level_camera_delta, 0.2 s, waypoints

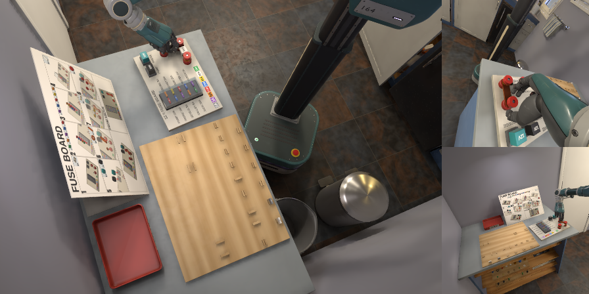R -114 986 675, 3 100 -1, 99 -3 -15, 39, tips 15 20 124, 24 74 126, 7 74 126, -10 40 66, -21 39 59. Base. Camera 1045, 8 95 31, 100 -8 0

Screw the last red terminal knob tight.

R499500500502490500500t500501500i500500500m500499500r500500500l501500500 B500500500
